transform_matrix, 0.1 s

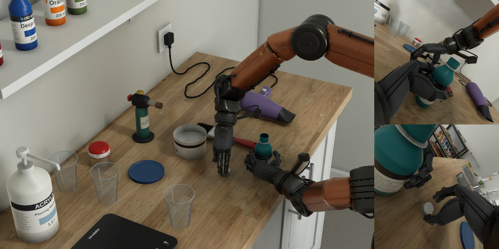R 458 -458 34, 0 -1 -100, 50 87 -1, 42, tips 12 12 104, 20 67 105, 5 66 105, -9 34 56. L 356 -428 71, -34 -94 -6, -94 35 0, 50, tips 13 -9 104, 18 -72 105, 4 -73 105, -10 -71 102. Camera 918 877 1085, -21 -81 -54, -96 27 -2
right matrix: -0.867 0.499 0.003 0.458 0.499 0.867 -0.008 -0.458 -0.007 -0.005 -1.000 0.034; gripper: 0.042; thumb: 0.012 0.012 0.104; index: 0.020 0.067 0.105; middle: 0.005 0.066 0.105; ring: -0.009 0.034 0.056
left matrix: -0.021 -0.938 -0.345 0.356 -0.058 0.346 -0.937 -0.428 0.998 0.000 -0.062 0.071; gripper: 0.050; thumb: 0.013 -0.009 0.104; index: 0.018 -0.072 0.105; middle: 0.004 -0.073 0.105; ring: -0.010 -0.071 0.102

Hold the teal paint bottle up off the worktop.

right matrix: -0.867 0.499 0.004 0.459 0.499 0.867 -0.008 -0.458 -0.007 -0.005 -1.000 0.025; gripper: 0.041; index: 0.020 0.066 0.105; middle: 0.005 0.067 0.105
left matrix: -0.022 -0.939 -0.342 0.352 -0.059 0.343 -0.938 -0.441 0.998 0.000 -0.063 0.068; gripper: 0.042; thumb: 0.013 -0.014 0.104; index: 0.018 -0.067 0.105; middle: 0.004 -0.068 0.105; ring: -0.010 -0.066 0.102
